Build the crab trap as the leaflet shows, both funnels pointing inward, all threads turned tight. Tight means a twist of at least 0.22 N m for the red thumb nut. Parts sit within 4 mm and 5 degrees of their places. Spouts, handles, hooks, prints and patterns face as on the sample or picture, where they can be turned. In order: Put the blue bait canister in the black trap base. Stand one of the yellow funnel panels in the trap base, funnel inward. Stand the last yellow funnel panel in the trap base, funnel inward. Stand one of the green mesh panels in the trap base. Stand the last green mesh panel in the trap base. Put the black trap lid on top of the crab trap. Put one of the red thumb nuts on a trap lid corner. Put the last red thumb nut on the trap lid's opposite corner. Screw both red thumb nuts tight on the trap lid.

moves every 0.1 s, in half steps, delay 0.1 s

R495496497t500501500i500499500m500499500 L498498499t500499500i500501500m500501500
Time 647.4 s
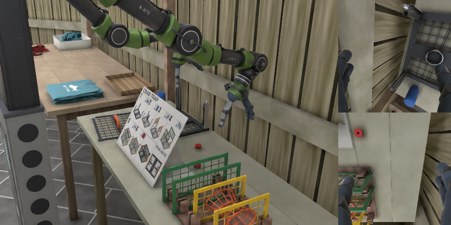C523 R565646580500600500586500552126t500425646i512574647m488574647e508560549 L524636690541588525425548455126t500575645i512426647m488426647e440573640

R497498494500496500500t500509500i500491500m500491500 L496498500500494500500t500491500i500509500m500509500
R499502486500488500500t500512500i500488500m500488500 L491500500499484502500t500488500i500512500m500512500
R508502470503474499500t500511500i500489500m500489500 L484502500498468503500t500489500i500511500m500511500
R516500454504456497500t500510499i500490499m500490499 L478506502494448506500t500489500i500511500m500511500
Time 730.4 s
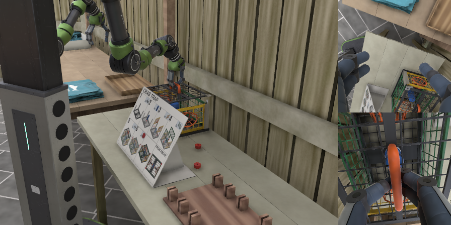C523 R507650694495600497411494455000t500499642i512498644m488499644e454595611 L404601749500600500576500565080t500549646i512452647m488452647e360593672

R496502498504500502500
R495506496508498505500
R495508496
R497510495
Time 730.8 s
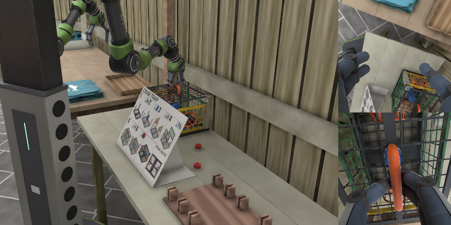C523 R507651694493600500411494455000t500499642i512498644m488499644e454595609 L404602749500600500576500565080t500549646i512452647m488452647e360593672

R498510497
R498512497
R499510498
R499510498
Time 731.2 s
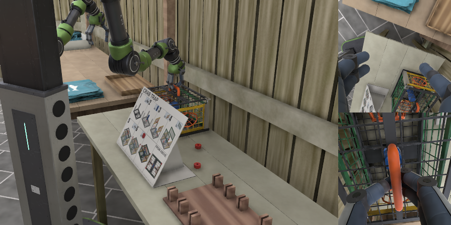C523 R506654694493600501411494454000t500499642i512498644m488499644e454596609 L404601749500600500576500565080t500549646i512452647m488452647e360593672

R499510498
R498510497
R499510498503500501500
R499510498
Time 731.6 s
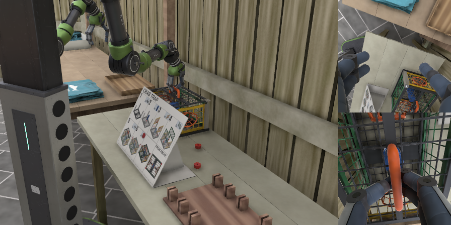C523 R506656694492600501411494454000t500499642i512498644m488499644e454596609 L404601749500600500576500565080t500549646i512452647m488452647e360593672

R499510498
R498510497
R499506498
hold
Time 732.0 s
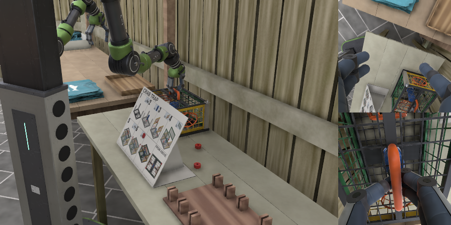C523 R506659694492600502411494454000t500499642i512498644m488499644e454596609 L404601749500600500576500565080t500549646i512452647m488452647e360593672

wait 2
R499500498t500513492i500488494m500489494
Rt500501500i500499500m500499500
R499496498t500499500i500501500m500501500
Rt500498500i500502500m500502500
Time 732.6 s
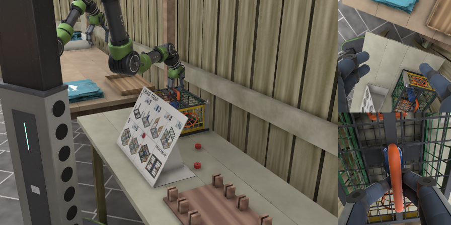C523 R506659694492600502411494454000t500497642i512500645m488501645e454596609 L404601749500600500576500565080t500549646i512452647m488452647e360593672

Rt500488501i500513500m500512500
Rt500478503i500518501m500519501
Ri500520502m500521502
Rt500487502i500516501m500515501
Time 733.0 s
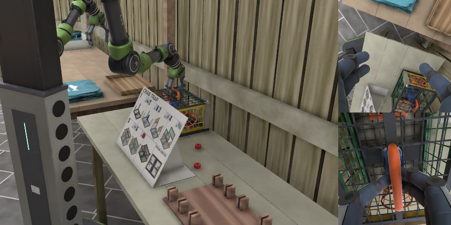C523 R506659694492600502411494454019t500480644i512515646m488516646e454596609 L404601749500600500576500565080t500549646i512452647m488452647e360593672

hold
Rt500497500i500506500m500504500
R499496498t500497500i500505500m500504500
R499486498t500494500i500506500m500506500
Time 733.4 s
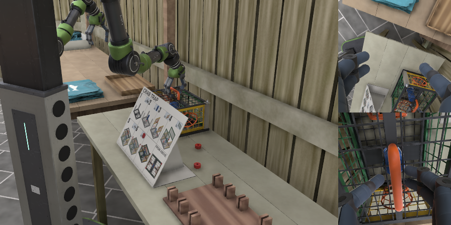C523 R506659694492600502411494454034t500474645i512525646m488525646e454596609 L404601749500600500576500565080t500549646i512452647m488452647e360593672

R499470498
R499446498m500503500
R500426496500502500500
R501424490503516505500
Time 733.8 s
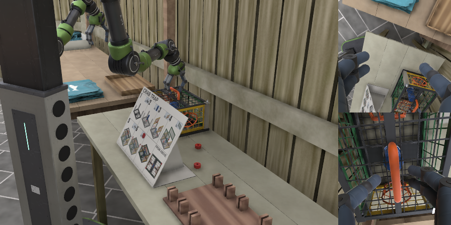C523 R506651694492600502411494455043t500469645i512529646m488529646e453596609 L404601749500600500576500565080t500549646i512452647m488452647e360593672

R504434479508536514500
R511454456512558523500
R518470433518574529500
R526484416519586531500
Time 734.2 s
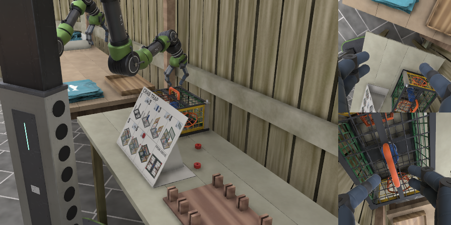C523 R508642688483598512403486481043t500469645i512529646m488529646e453596606 L404602749500600500576500565080t500549646i512452647m488452647e360593672

R528496408520590532500
R530502404519594531500
R529508405518594529500
R529512405515596528500
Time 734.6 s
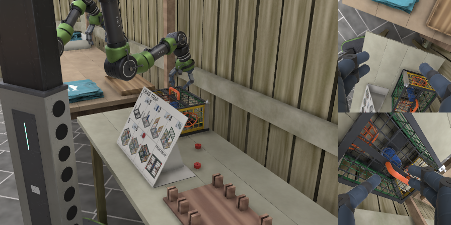C523 R513642673478591535411467531043t500469645i512529646m488529646e450598597 L404601749500600500576500565080t500549646i512452647m488452647e360593672

R525514407514596527500
R525514407513596525500
R523514407512596523500
R520516406512596523500
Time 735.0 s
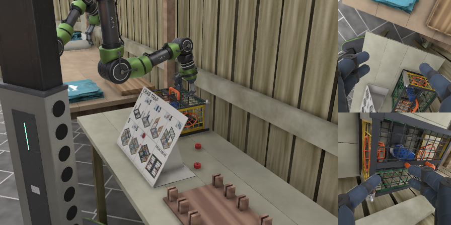C523 R518644657490585552447451569043t500469645i512529646m488529646e444598590 L404601749500600500576500565080t500549646i512452647m488452647e360593672

R518516407510596524500
R516518408507598524500
R516518408507598524500
R515520409505598523500
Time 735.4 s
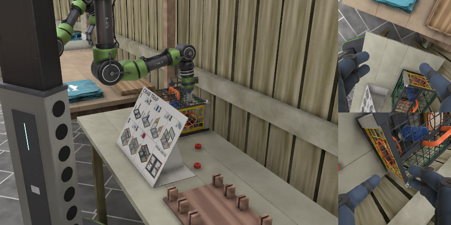C523 R521647642511581557500443582043t500469645i512529646m488529646e437598587 L404601749500600500576500565080t500549646i512452647m488452647e360593672

R513520410505598523500
R511522411503598524500
R509524410500598523500
R510526412498598524500
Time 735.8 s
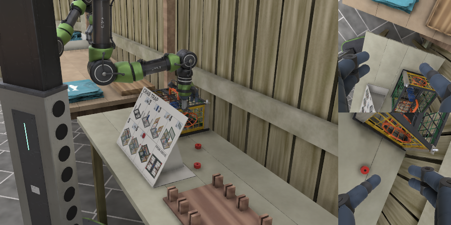C523 R524651626530583547553445564043t500469645i512529646m488529646e434597587 L404601749500600500576500565080t500549646i512452647m488452647e360593672

R510526412498598524500
R508530413500598526500
R508532413498596527500
R506536414496596528500
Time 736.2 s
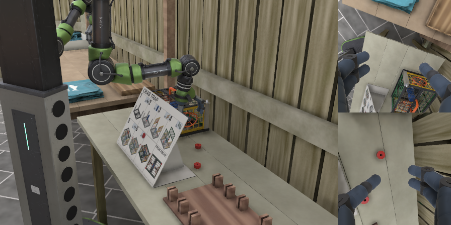C523 R526656611538589526587456522043t500469645i512529646m488529646e434598589 L404601749500600500576500565080t500549646i512452647m488452647e360593672

R507538416494596529500
R505544417494596532500
R507548419494596532500
R504556422493594535500
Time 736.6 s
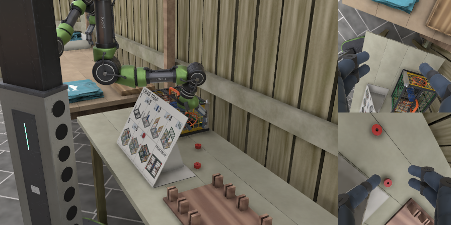C523 R527664596529596503592473471043t500469645i512529646m488529646e441598590 L404601749500600500576500565080t500549646i512452647m488452647e360593672

R503562428493594535500
R504572437492594537500
R503578447492592537500
R503582463493582535500
